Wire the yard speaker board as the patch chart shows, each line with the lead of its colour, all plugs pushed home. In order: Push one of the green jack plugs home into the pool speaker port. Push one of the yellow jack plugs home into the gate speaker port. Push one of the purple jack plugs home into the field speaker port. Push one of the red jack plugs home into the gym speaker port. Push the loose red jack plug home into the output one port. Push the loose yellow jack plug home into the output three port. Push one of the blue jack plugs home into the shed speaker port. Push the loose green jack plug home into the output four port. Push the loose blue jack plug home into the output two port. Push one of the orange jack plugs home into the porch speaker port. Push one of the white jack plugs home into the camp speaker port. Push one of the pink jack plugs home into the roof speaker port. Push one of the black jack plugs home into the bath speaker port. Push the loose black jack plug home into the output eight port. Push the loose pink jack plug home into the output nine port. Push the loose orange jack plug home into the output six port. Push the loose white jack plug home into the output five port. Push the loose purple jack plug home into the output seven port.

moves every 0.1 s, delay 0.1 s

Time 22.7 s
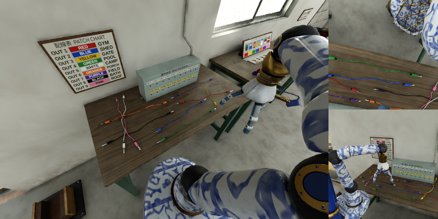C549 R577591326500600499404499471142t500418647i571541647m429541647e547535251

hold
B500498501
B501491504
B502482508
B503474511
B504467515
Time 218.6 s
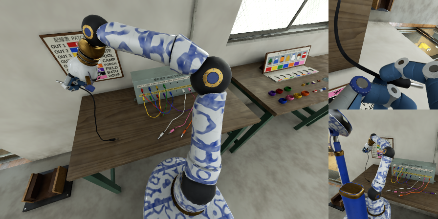C549 R419571344434575499425434499014t500528601i508500629m492500630e534542313

R532468504499503503500
R535477506500503502500
R537486507500504502500
R537493507500504501500
R538498508500504501500
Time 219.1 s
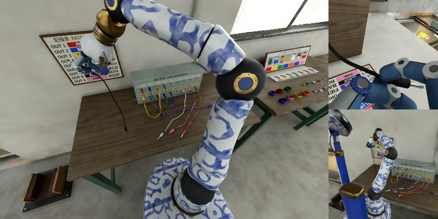C549 R437558347430571504429430504014t500528601i508500629m492500630e548541305

R537500509499503500500
R536501508499503500500
R531509508500504500500
R527517508500505500500
R520525508499505499500
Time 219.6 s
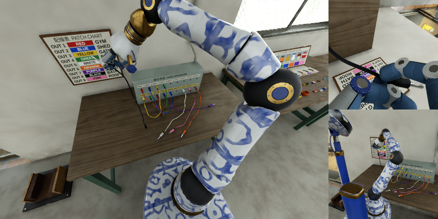C549 R456560352430570510430429509014t500528601i508500629m492500630e563544301

R517530508499505499500
R523529510500507499500
R533525512500509498500
R540522513499510497500
R543521513499510496500
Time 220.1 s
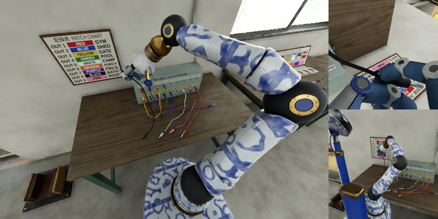C549 R470575357433572518431430519014t500528601i508500629m492500630e574548295

R544521514499510496500
R543522514499511496500
R542524515498512496500
R540526516498512496500
R538529517498513495500
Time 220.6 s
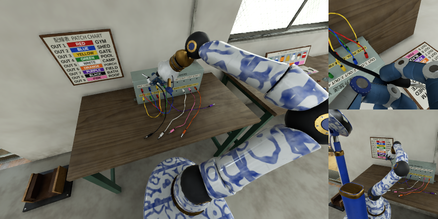C549 R494587365442576529433435535014t500528601i508500629m492500630e582551285

R537531517497514495500
R535533517497514495500
R533535519497514495500
R531536520496515495500
R529537520496515495500
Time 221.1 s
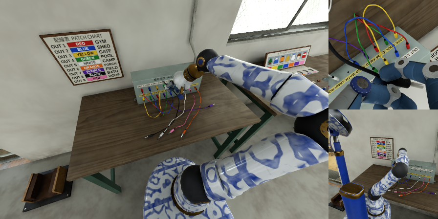C549 R514606376457582538439443556014t500528601i508500629m492500630e580549282

R527537522497514495500
R524538524497514496500
R521539526497513497500
R518539527497512497500
R515540528497512497500
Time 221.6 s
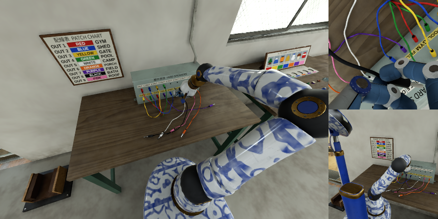C549 R528628388473588540452452574014t500528601i508500629m492500630e573547294

R513540529497511497500
R510541529497509498500e493515540
R507540529498508498500e494519540
R503540528498507498500e492521539
R499538528497505498500e490523538
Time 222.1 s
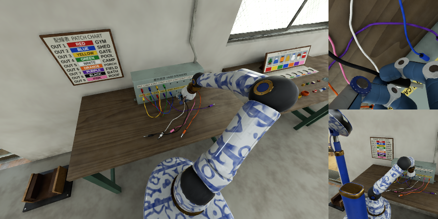C549 R534649402482591538464458583014t500528601i508500629m492500630e570554311

R496532529498504498500e490524536
R494525529499502498500
R493516526500501499500
R492508521
R494502512
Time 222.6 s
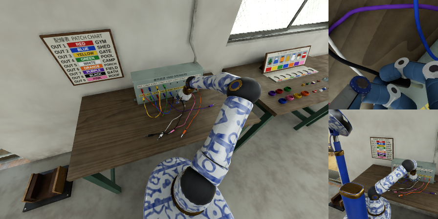C549 R532666418487593534468463587014t500528601i508500629m492500630e565568330

hold
hold
hold
R499497505496503499500
R498494510492505497500
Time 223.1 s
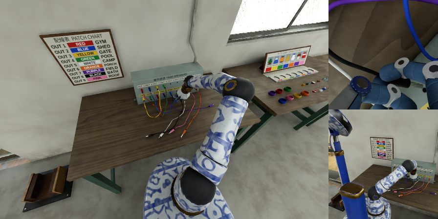C549 R531666420487593534468463587014t500528601i508500629m492500630e564569332

R497494511490506497500
R497494509491505497500
R499498509495503498500
R500503509
R501504507
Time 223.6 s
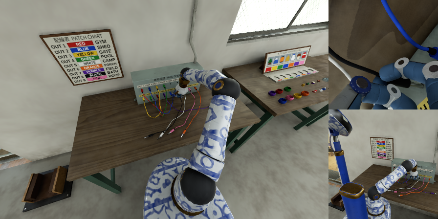C549 R531664425494597522474477594014t500528601i508500629m492500630e558575339

R500502506
R499500505
R498499505
hold
R499499501
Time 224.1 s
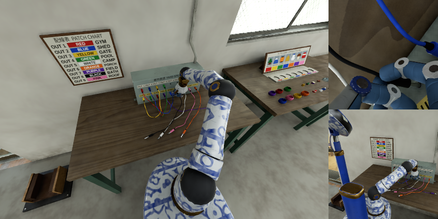C549 R530665428494597522474477594014t500528601i508499629m492500629e556577341

hold
hold
R498499505503500501500
R497499508507501502500
R497499510509501502500
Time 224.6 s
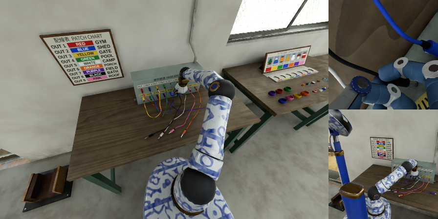C549 R530665430493596527475472593014t500528601i508498628m492498629e557576340

R496500511510500503500
R496500511510500503500
R495499512510500503500
R495499514510500503500
R494499516510501503500
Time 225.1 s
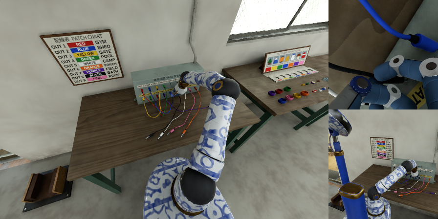C549 R528665435489590543478456587018t500528601i508492625m491493626e558574338

R495500515510501502500t500500501m510504497
R495499513509500502500
hold
Ri492506498
Rt500500498i492507499
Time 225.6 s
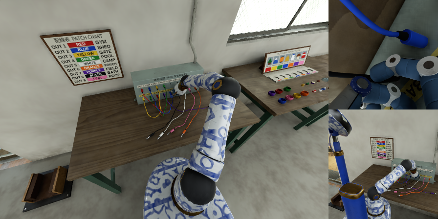C549 R527665438487584552480446582021t500528602i508489623m491490624e557572338

hold
hold
R496500509
R496500510
R495500510
hold
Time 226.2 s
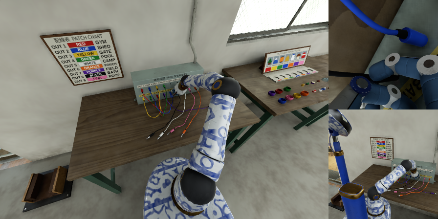C549 R527665438487584552480446582023t500528600i509487622m492488623e557572338

hold
R497500505t500489515i498515511m501513510e502503500
R498500500t500462531i505521514m494519513e503500498
R499500498t500459528i511527513m488524512
R500499498t500466519i513528510m486525509
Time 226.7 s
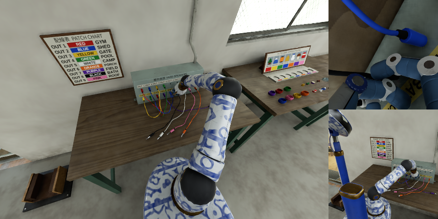C549 R527663437487584553480445581012t500514616i511491628m488492629e558570336

R502496497t500471515m492522504
R503485494t500474512i500503499m500504499
R501467492499496498500t500477509i497497497m504496497
R498454488498492497500t500490503i496494497m505493497
R491451482497484495500t500504499i497496498
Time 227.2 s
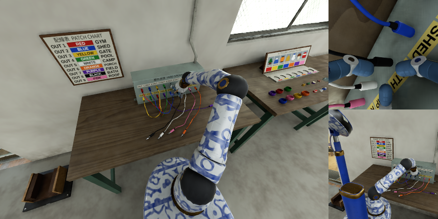C549 R528652433486585551475447581031t500473635i518512634m482512634e561564330

R484455475497476494500t500510497m502498499e516490482
R480467469497472495500e519495484
R478480465497470496500e518499486
R475491462497469497500e518503489
R474498460498469497500e517506492
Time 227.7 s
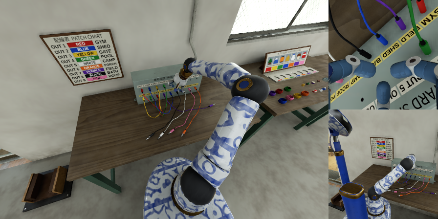C549 R518634417473588538437454562021t500481633i516510633m484509633e569561321

R474504458498469498500e516509496
R473509457497468498500e515512500
R473513456497468498500e512514504
R472516456497468499500
R471518455497468499500
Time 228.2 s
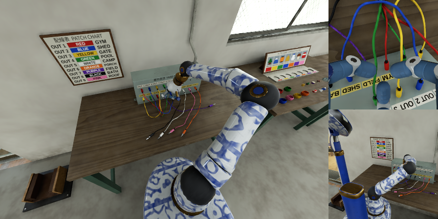C549 R503638394461591516411458517021t500482632i515509633m484509633e576567321

R471520455497469498500
R471521454497469498500
R471521454497468498500
R471521455498468498500e490518521
R471522456498470498500e485517523
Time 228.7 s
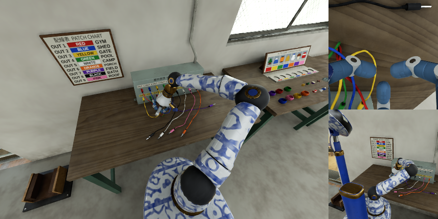C549 R487649368463592488415461465021t500482632i515509633m484509633e574574329

R474526460498473498500e481516523
R478530466499477498500e480516522
R486528479500486499500
R495523492500494500500
R499513498
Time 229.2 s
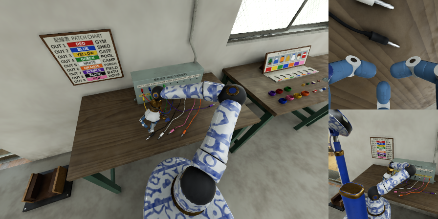C549 R477663350473593474434463435021t500482632i515509633m484509633e566582339

hold
R500500500
hold
Rt500508503
Rt500512504
Rt500517496
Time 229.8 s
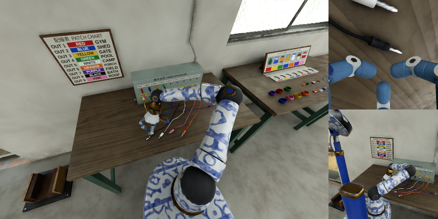C549 R476666350473593474434462435018t500485634i515509633m484509633e566582339

Rt500521487
Rt500521486
Rt500519484
Rt500517482
Rt500515481
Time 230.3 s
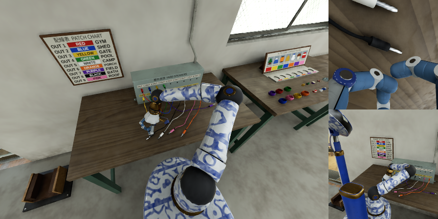C549 R476666350473593474434462435017t500512621i515509633m484509633e566582339

Rt500511486
hold
Rt500502497
hold
hold
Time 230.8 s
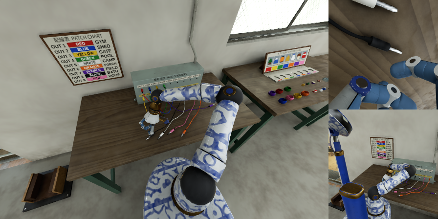C549 R476666350473593474434462435027t500528601i515509633m484509633e566582339

R507504501500499500500t500500501
R513509502500498500500
R517512503499497499500
R517512503499496499500
R514513502500497500500t500500498
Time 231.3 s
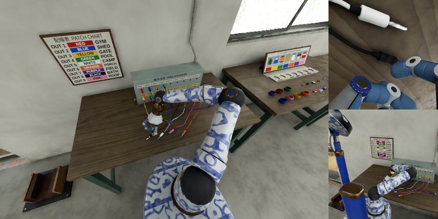C549 R483670351475593472437462432027t500528602i515509633m484509633e569585338

R509514501
R504513501
R501511501
R500506500
R500502500t500500501
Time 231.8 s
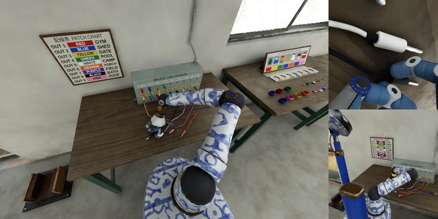C549 R485676352475593472438462432027t500528600i515509633m484509633e570588339

hold
R500500500500499500500t500500502
hold
hold
Rt500500499i493495502m507495502
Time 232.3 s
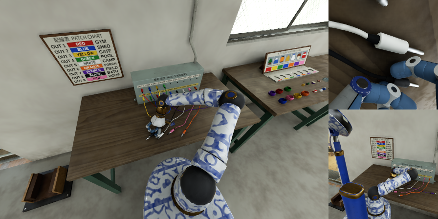C549 R485677351475593472438462431027t500528602i515509633m484509633e570588339

Rt500500497i491494499m509495499
Rt500500498i490493496m511494496
Ri491494493m509494493
Ri494496495m507496495
Rt500500501i494498497m506498497
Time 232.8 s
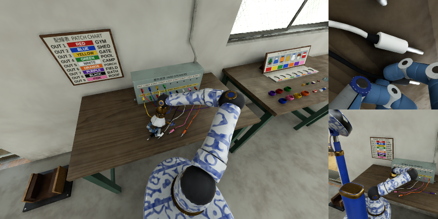C549 R485677351475593472438462431016t500528600i509503631m491503631e570588339

Ri495500498m505500498
Rt500500502
Rm505500498
hold
Rt500500498
hold
R500499500
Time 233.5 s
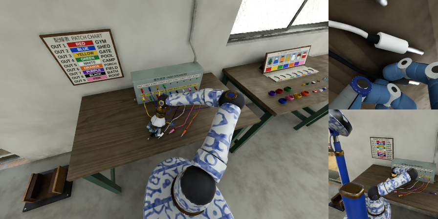C549 R485676352475593472438462431016t500528601i509503632m491503632e570588339

R501491501500502500500e503497497
R503481503500504500500e506492493
R505472505501507500500e508485488
R507466507500510499500e508481485
R509462509500515500500
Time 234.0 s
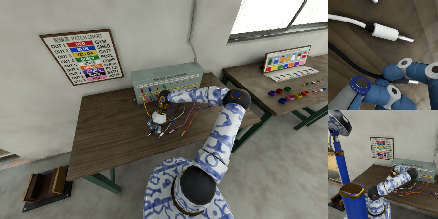C549 R488665354473593475431463437016t500528600i509503632m491503632e573582334

R510460511500518500500
R512458512500520500500
R511459512500520501500
R509467509499517501500
R507476507499512500500e504490488
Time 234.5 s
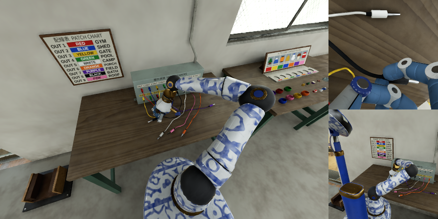C549 R493643360465593486414463465016t500528600i509503632m491503632e578568321

R504487505500506500500e502496495
R501496502
hold
hold
hold
hold
